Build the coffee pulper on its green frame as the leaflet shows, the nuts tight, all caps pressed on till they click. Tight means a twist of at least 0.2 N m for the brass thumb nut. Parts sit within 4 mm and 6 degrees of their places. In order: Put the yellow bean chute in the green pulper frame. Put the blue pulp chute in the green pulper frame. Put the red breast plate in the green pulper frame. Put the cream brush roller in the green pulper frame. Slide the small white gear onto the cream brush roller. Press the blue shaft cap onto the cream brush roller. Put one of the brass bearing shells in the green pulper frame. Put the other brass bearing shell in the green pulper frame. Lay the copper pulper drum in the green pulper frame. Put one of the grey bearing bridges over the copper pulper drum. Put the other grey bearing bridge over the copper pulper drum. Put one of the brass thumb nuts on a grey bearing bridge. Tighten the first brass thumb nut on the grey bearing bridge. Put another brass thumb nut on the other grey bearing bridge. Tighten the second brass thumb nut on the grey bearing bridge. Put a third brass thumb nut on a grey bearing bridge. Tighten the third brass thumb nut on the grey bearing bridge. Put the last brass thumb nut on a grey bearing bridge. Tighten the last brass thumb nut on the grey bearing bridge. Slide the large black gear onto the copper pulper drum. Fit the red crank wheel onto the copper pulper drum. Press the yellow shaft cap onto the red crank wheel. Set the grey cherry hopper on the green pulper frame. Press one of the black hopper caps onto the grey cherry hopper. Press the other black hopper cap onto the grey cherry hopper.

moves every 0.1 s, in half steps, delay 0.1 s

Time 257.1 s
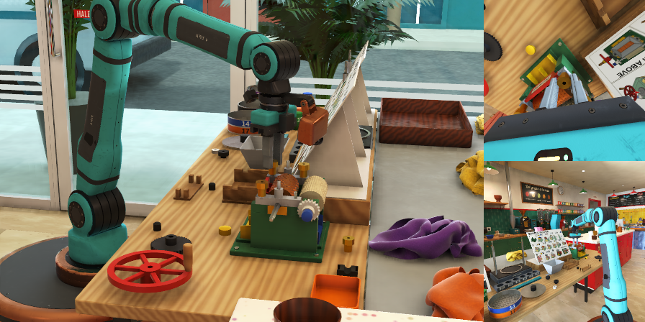C518 R517623629499600500570500572025

R499496504500624500500
R499496504500624500500
R499496504498626499500
R499496504498626499500
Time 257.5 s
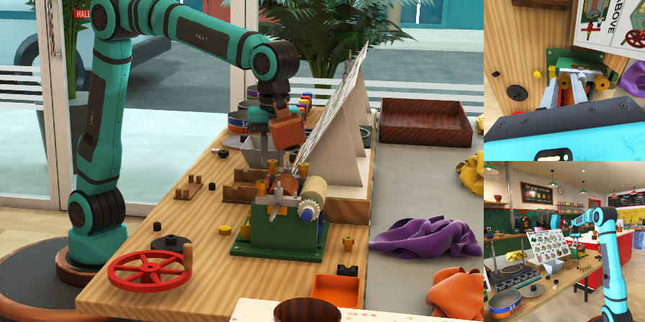C518 R517623629500600500600500502025

R501496504498624499500
R501496504500624500500
R501496504500624500500
R501496503500624500500
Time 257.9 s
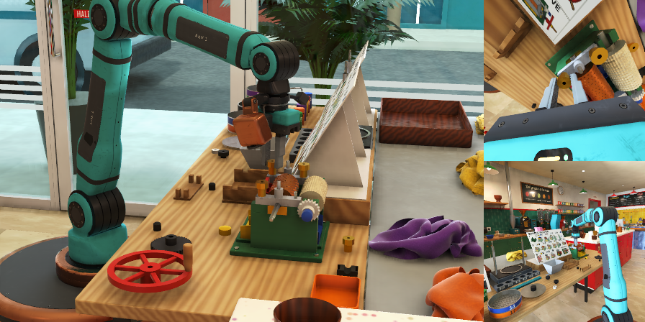C518 R517623629500600500572500431025

R501496503500624500500
R501496503500624500500
R501496503498624499500
R501496503498618499500
